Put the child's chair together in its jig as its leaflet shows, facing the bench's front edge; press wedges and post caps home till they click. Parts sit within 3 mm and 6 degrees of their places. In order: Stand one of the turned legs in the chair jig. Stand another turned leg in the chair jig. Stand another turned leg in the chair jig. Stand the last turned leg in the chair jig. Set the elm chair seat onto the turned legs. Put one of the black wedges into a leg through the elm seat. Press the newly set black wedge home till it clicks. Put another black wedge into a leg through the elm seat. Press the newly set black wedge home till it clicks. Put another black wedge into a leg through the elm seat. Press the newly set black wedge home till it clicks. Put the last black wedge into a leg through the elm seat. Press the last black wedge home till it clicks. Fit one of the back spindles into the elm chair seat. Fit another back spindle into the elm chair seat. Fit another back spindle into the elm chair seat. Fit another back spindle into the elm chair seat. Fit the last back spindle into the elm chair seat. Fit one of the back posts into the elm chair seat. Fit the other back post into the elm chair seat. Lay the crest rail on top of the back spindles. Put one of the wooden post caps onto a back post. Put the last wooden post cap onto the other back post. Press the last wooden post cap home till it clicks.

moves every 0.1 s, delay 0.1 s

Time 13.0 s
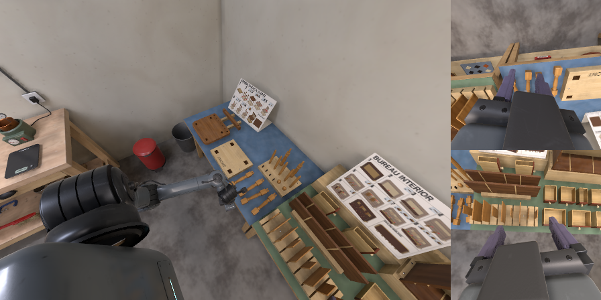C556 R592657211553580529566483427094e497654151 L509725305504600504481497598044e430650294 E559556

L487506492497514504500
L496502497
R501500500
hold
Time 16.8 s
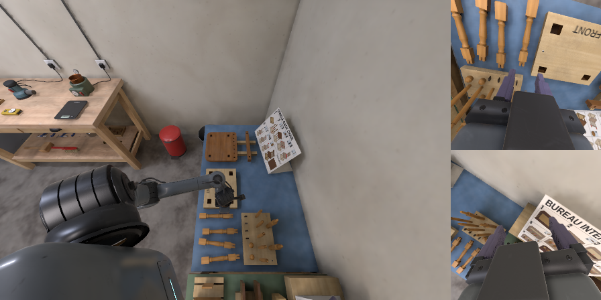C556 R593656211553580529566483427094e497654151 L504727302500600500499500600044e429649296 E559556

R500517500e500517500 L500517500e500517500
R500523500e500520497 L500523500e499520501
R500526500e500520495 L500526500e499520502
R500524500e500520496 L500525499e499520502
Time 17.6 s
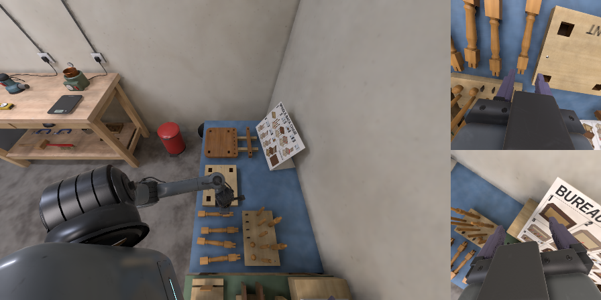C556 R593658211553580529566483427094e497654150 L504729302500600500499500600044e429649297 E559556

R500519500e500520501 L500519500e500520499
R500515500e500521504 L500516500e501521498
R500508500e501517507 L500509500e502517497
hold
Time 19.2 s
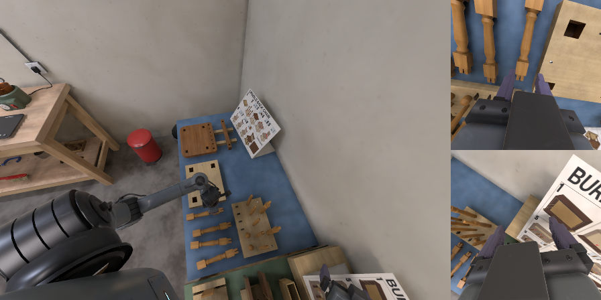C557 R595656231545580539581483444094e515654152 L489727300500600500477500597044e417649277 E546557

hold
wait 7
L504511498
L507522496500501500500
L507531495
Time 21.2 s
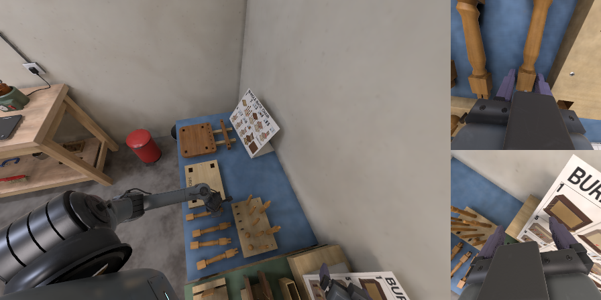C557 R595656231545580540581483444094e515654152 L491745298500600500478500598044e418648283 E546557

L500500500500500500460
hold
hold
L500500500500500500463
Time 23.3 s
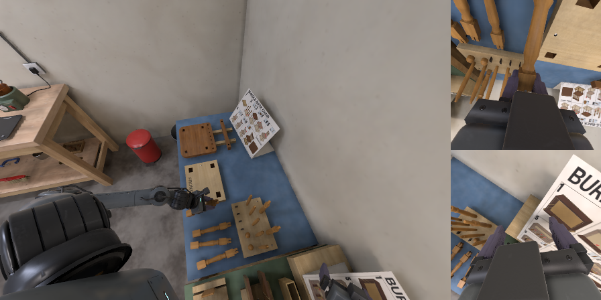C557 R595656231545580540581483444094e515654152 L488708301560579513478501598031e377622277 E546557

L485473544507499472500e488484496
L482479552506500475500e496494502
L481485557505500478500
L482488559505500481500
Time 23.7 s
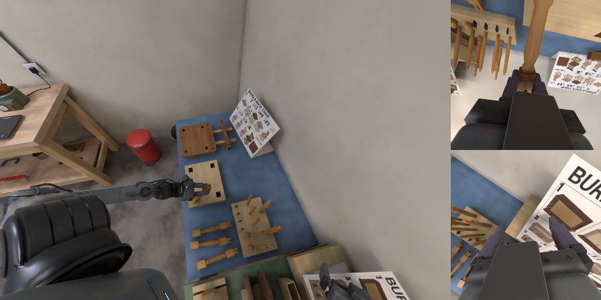C557 R595656231545580540581483444094e515654152 L482696319586547520478500597031e371615275 E546557

L482490558504500484500
L482492558504500485500
L482492557503499485500
L483492551503499486500
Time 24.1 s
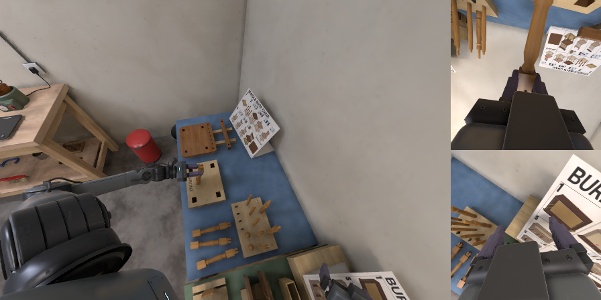C557 R595656231545580540581483444094e515654152 L474692345595521521478500598031e377620282 E546557

L486494543503500488500
L490499532502500491500
L494504521501500494500
L497508509
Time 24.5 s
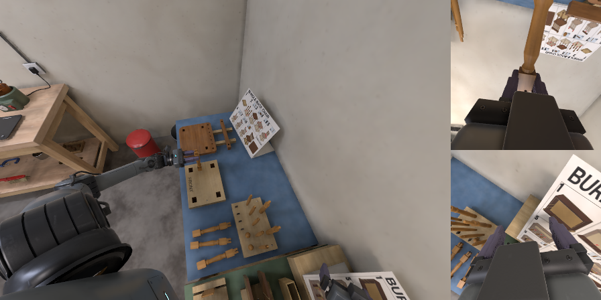C557 R595656231545580540581483444094e515654152 L467689364598502522478500598031e388627290 E546557

L499508502
L500505500
hold
hold
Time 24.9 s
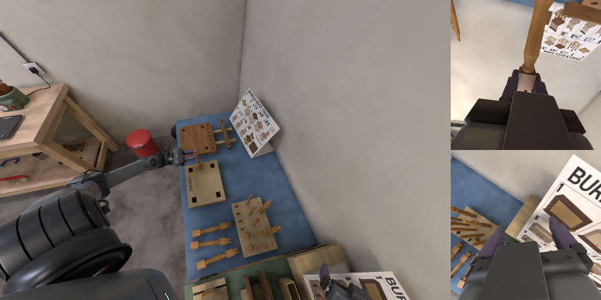C557 R595656231545580540581483444094e515654152 L467692366598500522478500598031e392629293 E546557

hold
hold
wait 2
L512500503
L525500506
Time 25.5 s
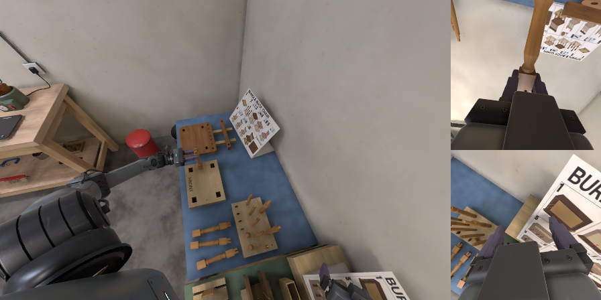C557 R595656231545580540581483444094e515654152 L467693366598500522478500598031e392629293 E546557

L536500508
L538500509
L530502507
L520504505
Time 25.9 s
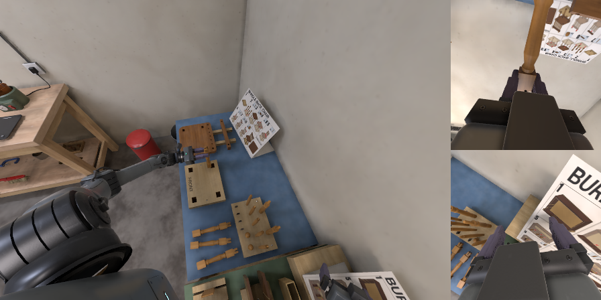C557 R595656231545580540581482444094e515654152 L482692370598500522478500598031e399632296 E546557

L509503502
hold
hold
hold
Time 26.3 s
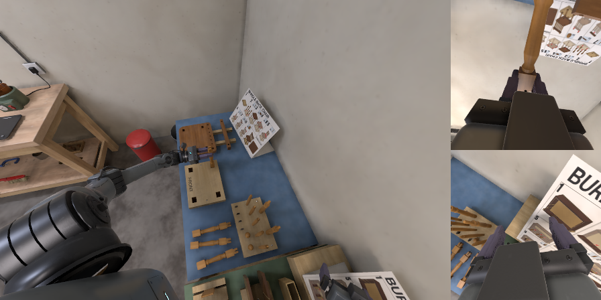C557 R595656231545580540581483444094e515654152 L486694371598500522478500598031e403633298 E546557

hold
L500501500
L500503500
L500505500
L501505500
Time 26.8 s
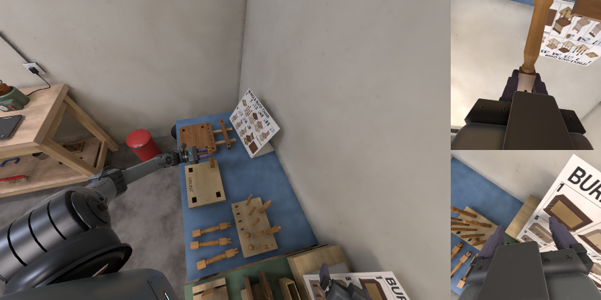C557 R595656231545580540581483444094e515654152 L486695371598500522478500598031e403633298 E546557

L501506500
L500506500
L500505500
L500505500
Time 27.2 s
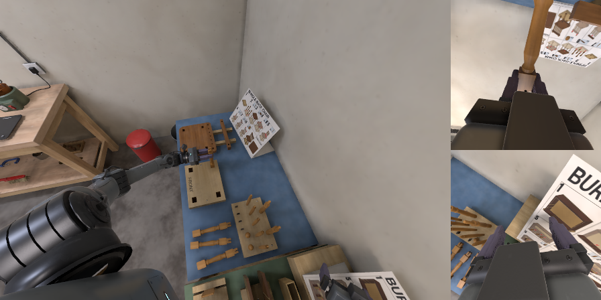C557 R595656231545580540581483444094e515654152 L486697371598500522478500598031e405634299 E546557

L500505500
L500506500
L500506500
L500505500
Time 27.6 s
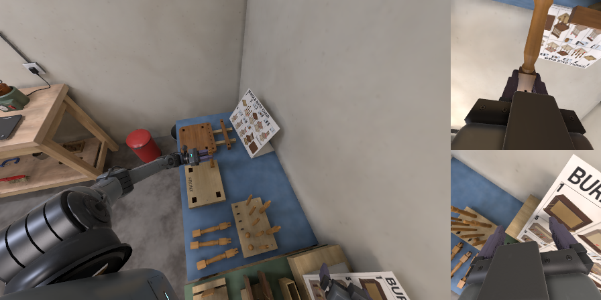C557 R595656231545580540581483444094e515654152 L486700371598500522478500598031e408635299 E546557

L500504500
L500505501
L500504501
hold
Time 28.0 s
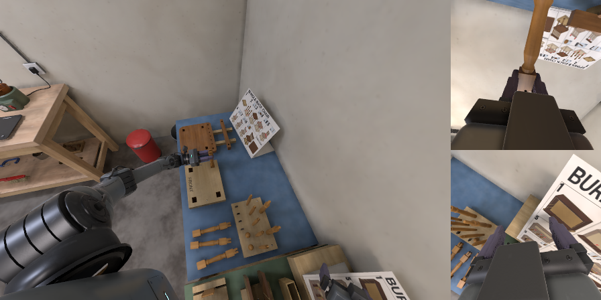C557 R595656231545580540581483444094e515654152 L486701371598500522478501598031e410636300 E546557

hold
hold
R500500500 L500500500500500500500
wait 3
L500500500500500500513
hold
hold
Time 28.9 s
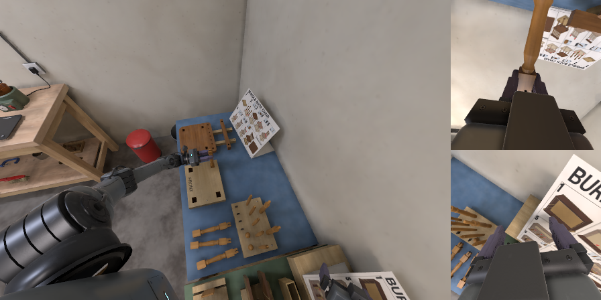C557 R595656231545580540581483444094e515654152 L486701371598500522478501598031e411636300 E546557

hold
hold
hold
hold
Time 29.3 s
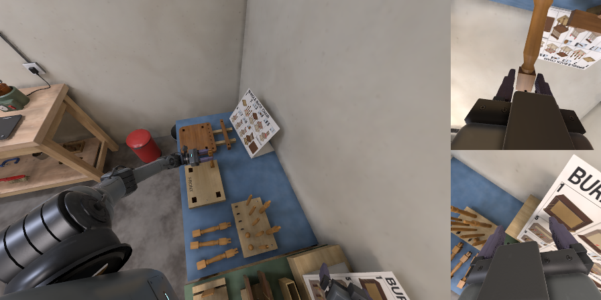C557 R595656231545580540581483444094e515654152 L486701371598500522478501598044e411636300 E546557

hold
L488499496501499501500
L477497490
L472496476499500505500
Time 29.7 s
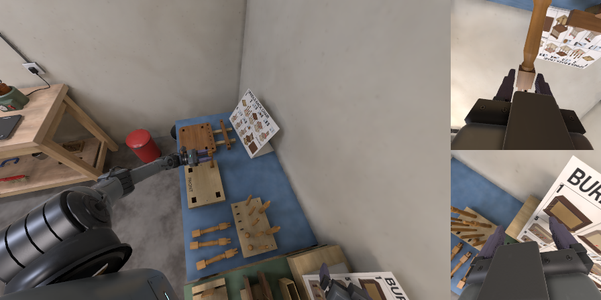C557 R595656231545580540581483444094e515654152 L482701370597500523477500597044e408635299 E546557

L478494462498500509500
L490496449497500512500
L501498442497500514500
L506499440497500514500e463474476
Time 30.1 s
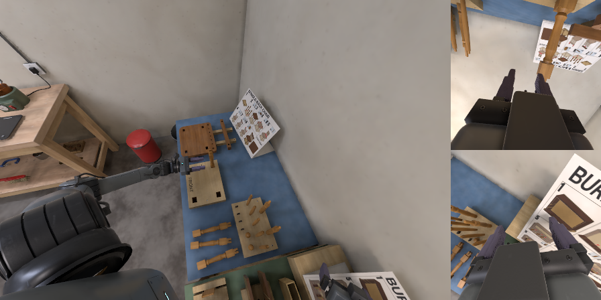C557 R595656231545580540581483444094e515654152 L475699352596516523477500597044e388628289 E546557

L506499440497500514500e470475480
L506500440496501515500e476475485
L507501440496501516500
L509505441495500519500
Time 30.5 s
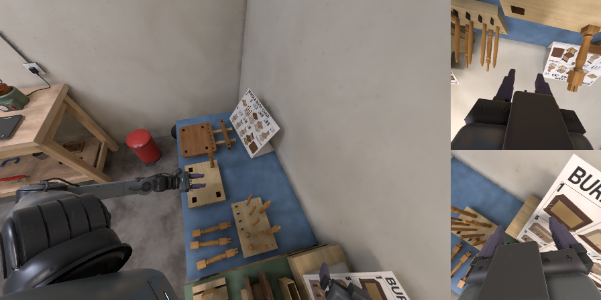C557 R595656231545580540581483444094e515654152 L478699325590539521477500597044e374616280 E546557

L511510442495500522500
L515516447494500524500
L518522451493500527500
L520525460493500529500
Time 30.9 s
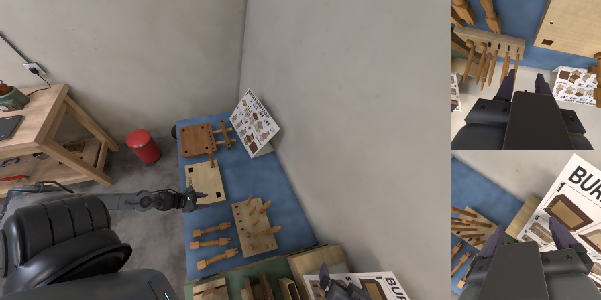C557 R595656231545580540581483444094e515654151 L484705300571569517477500597044e371614277 E546557

L520528467493500529500e536546496
L520530473493500529500e548553493
L520530476493500529500e561556488
L520528480494500528500e570554478
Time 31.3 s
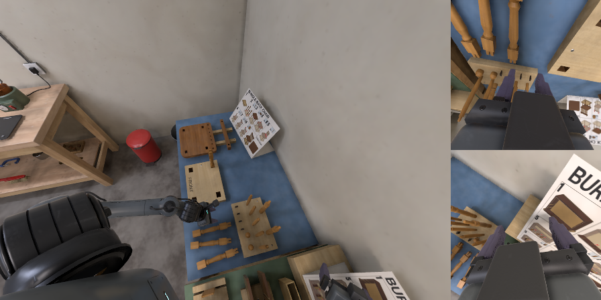C557 R595656231545580539581482444094e515654151 L493717286535593508477500597044e386632275 E546557

L518525482495500525500e574546466
L513518485495500519500e562531466
L508512489496500513500e543517475
L503507495e523508486
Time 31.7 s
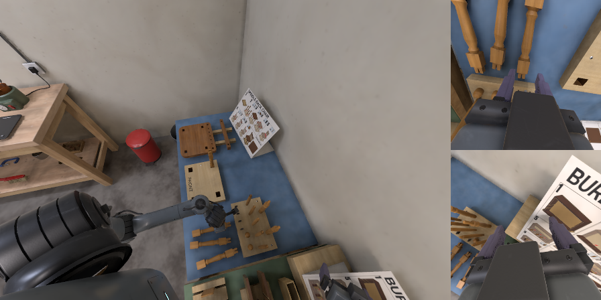C557 R595656231545580539581482444094e515654151 L500726279504600501477500597044e415651264 E546557

Le507503495
L498501500500500501500
hold
hold
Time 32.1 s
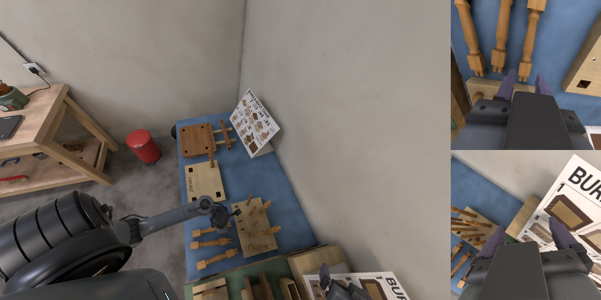C557 R595656231545580540581483444094e515654152 L500727278500600500477500597044e420653260 E546557

hold
L500500500
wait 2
L503510500500499500500
L506522501
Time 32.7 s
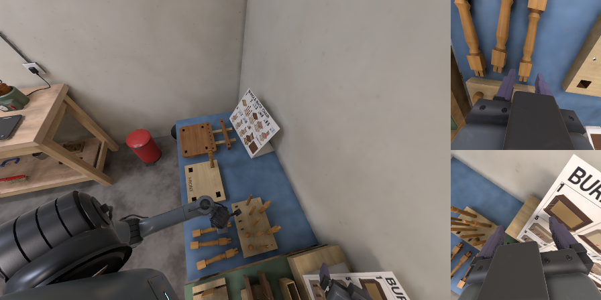C557 R595656231545580540581483444094e515654152 L500728278500600500477500597044e421653260 E546557

L506530502500499500500
L504533502
L501528501
L500519500
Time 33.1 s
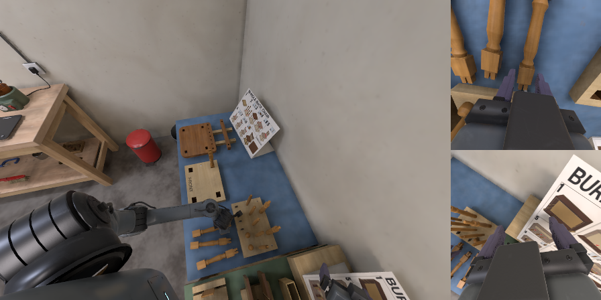C557 R595656231545580540581483444094e515654152 L502741279499600500476500597044e423652272 E546557

L500510500
hold
hold
hold
L500500499500500500460
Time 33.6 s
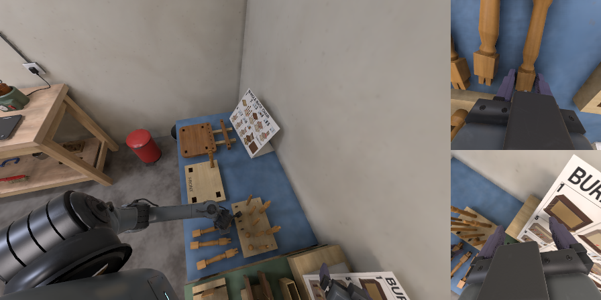C557 R595656231545580540581483444094e515654152 L503745279500600500476500597044e424652275 E546557

L500500500500500500460
L500500500500500500460
hold
L500500500500500500460
hold
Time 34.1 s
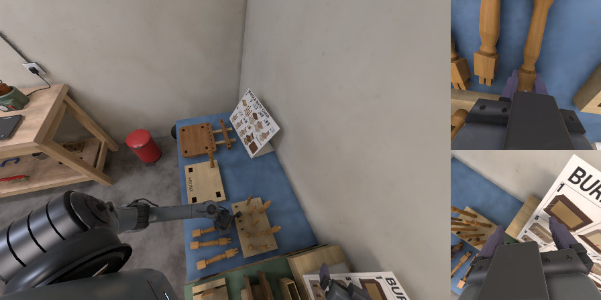C557 R595656231545580540581483444094e515654152 L503745279500600500476500597031e424652275 E546557

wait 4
L499487499501500499500e491499494
L498471500501500496500e481497490
L494457502502500491500e468492494
L491449507503500486500e454484502
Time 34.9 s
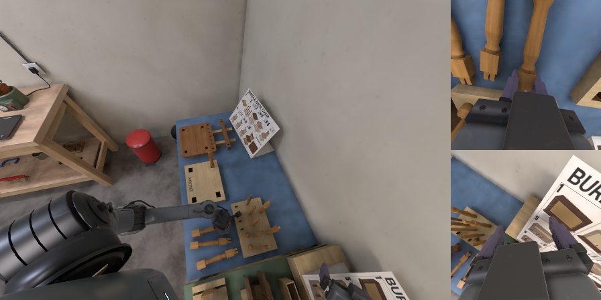C557 R595656231545580540581483444094e515654152 L502739278503600501476500597031e420651273 E546557

L488452514505500479500e439469518
L487459518506500473500e432452531
L486464520507501471500e437445529
L486465522507501470500e448446519
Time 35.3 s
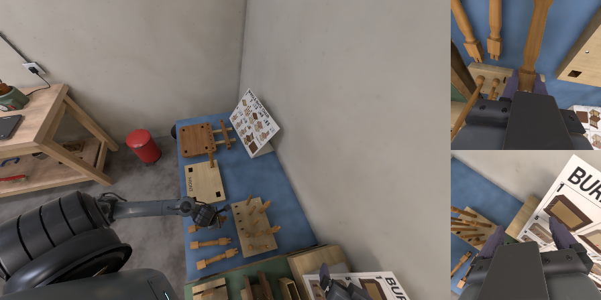C557 R595656231545580540581483444094e515654152 L497718284532594508475500597031e395638279 E546557

L489466524508500469500
L491468527508500469500
L495470530508500470500
L499473533508500470500
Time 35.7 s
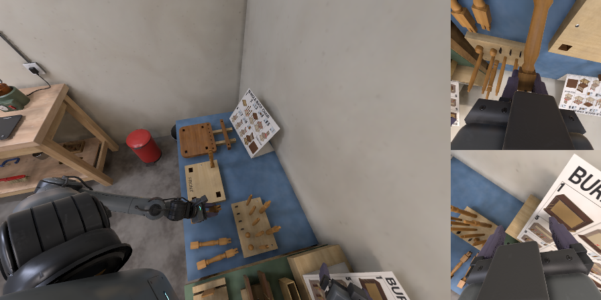C557 R595656231545580540581483444094e515654152 L492704294570570516477501597031e377618285 E546557

L504477537508500470500
L508480540507500470500
L510484540507500472500
L510487536506500476500
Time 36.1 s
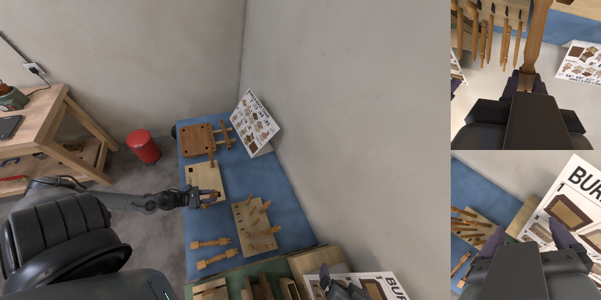C557 R595656231545580540581483444094e515654152 L494693309593530522477500597031e376618283 E546557

L508493526504500483500
L505500516503500489500
L502506508502500494500
L501508502
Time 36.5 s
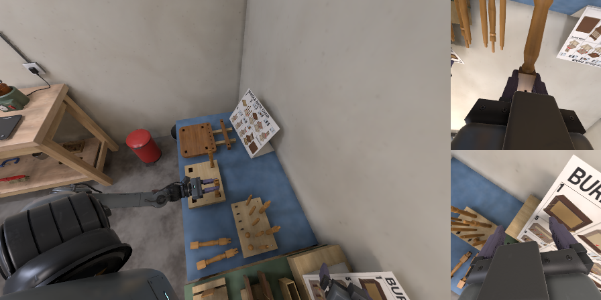C557 R595656231545580540581483444094e515654151 L497690321597502523477500597031e384628280 E546557

L500505500
hold
hold
hold
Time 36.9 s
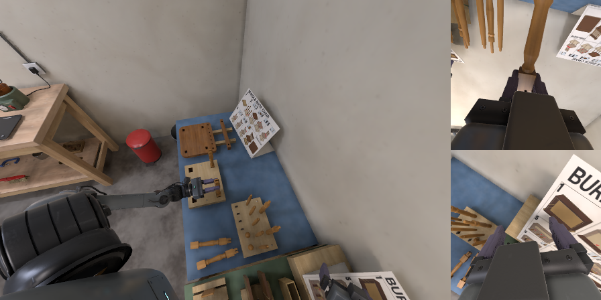C557 R595656231545580540581483444094e515654152 L497693322597500523477499597031e386630280 E546557

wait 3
L500501500
L501503500
L501505500
L500505500
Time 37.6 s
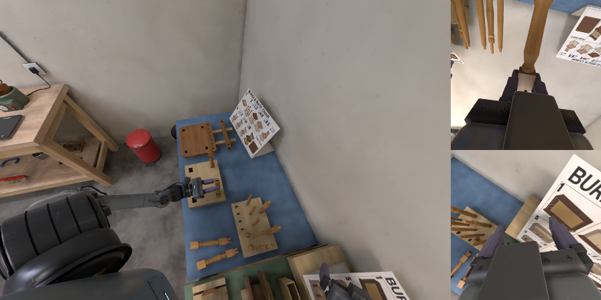C557 R595656231545580540581483444094e515654152 L497694322597500523477499597031e386631280 E546557

L500505500
L500505500
L500505500
L500505501
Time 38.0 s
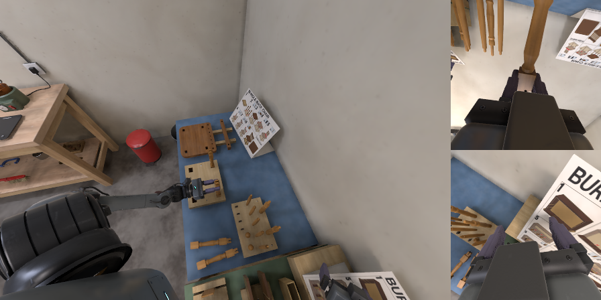C557 R595656231545580540581483444094e515654152 L497696322597500522478500597031e388632279 E546557

L500505501
L500505500
L500505500
L500505500
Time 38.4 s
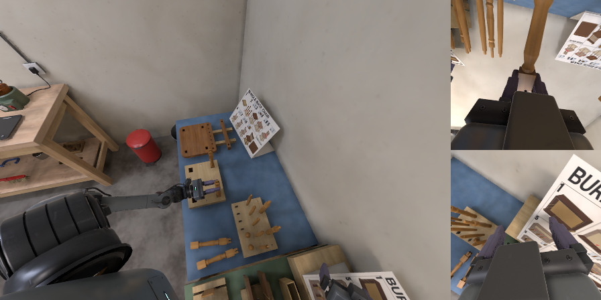C557 R595656231545580540581483444094e515654152 L497698322597500523477500597031e389633279 E546557

L500505500
L500505500
L500505500
L500504500
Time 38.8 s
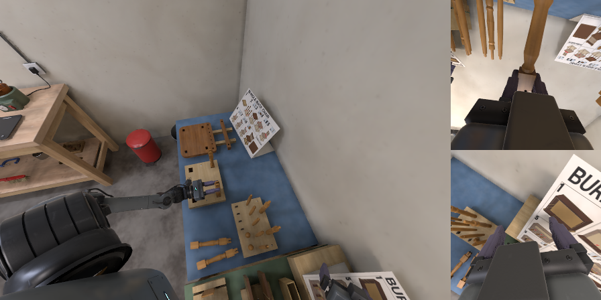C557 R595656231545580540581483444094e515654152 L497701322597500523477500597031e390635279 E546557

L500503500
hold
hold
L500500500
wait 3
L500500500500500500513
hold
hold
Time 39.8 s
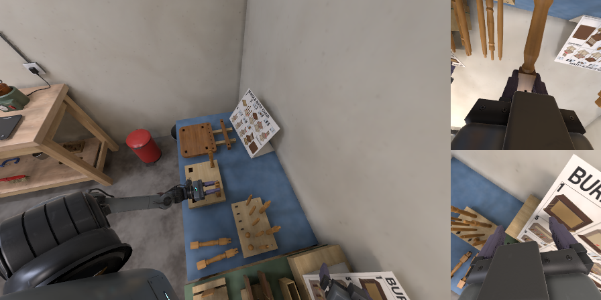C557 R595656231545580540581483444094e515654152 L497701322597500523477500597031e391635279 E546557

hold
hold
hold
L488498497
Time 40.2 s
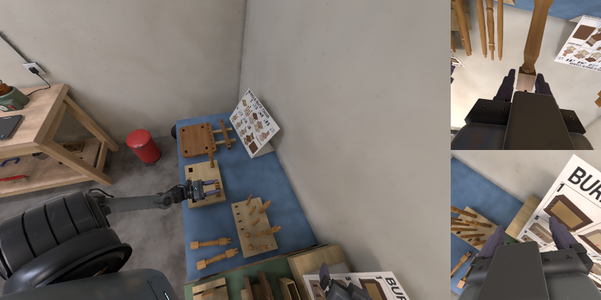C557 R595656231545580540581483444094e515654152 L497701322597500523477500597044e391635279 E546557

L476495492500500501500
L471494477498500509500
L475495462497501517500
L485497451496501523500
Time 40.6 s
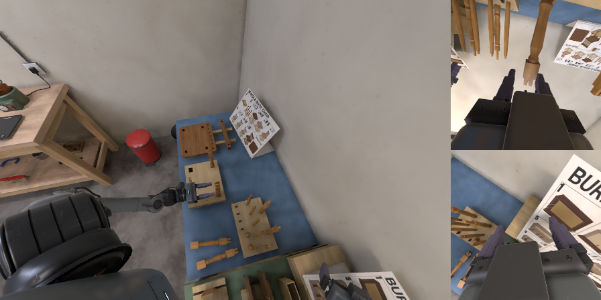C557 R595656231545580540581483444094e515654152 L488699315597510522478499597044e383628278 E546557

L495500446495501527500
L501505447495502528500
L504510451495502529500
L507516457495502530500
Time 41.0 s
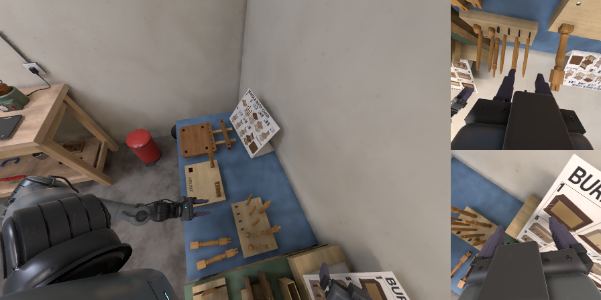C557 R595656231545580540581483444094e515654152 L485700292585549518480498598044e373613282 E546557

L510520462495502529500
L512525466494502529500e519535484
L514528469494502530500
L516530471494502530500e543549489
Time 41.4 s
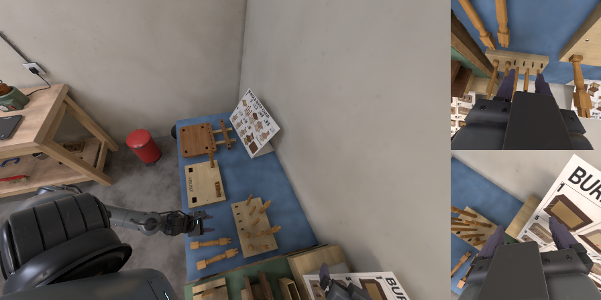C557 R595656231545580540581483444094e515654151 L490710275556582511484498599044e377621279 E546557

L517530474495502530500e554550488
L516528477496502529500e559549470
L515526478496501526500e559543454
L511520482496500520500
